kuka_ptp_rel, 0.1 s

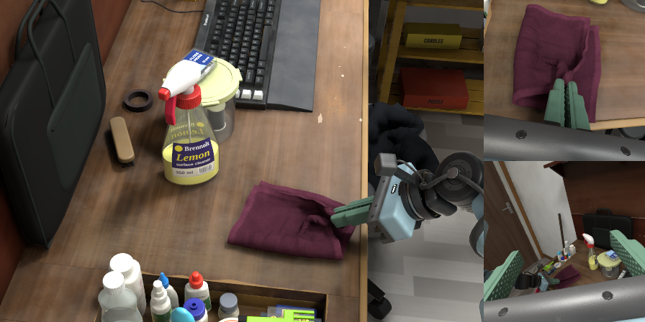R joints 67 38 -22 131 -82 53 -12, 409 -59 506, 16 98 -7, 99 -16 -2, 110. L joints -17 29 -6 128 -27 -51 -118, 315 363 37, 71 29 -64, 37 -93 -2, 3. Torso joints 427. Camera -31 969 852, 47 -52 -71, -74 -67 0

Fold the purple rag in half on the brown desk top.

R: PTP_REL {A1 0.15, A2 -0.03, A3 -0.04, A4 0.02, A5 -0.07, A6 0.02, A7 0.14}
L: PTP_REL {A1 0.32, A2 -0.72, A3 -0.22, A4 0.70, A5 0.02, A6 -0.75, A7 -0.99}
L: GRIP(0.0)
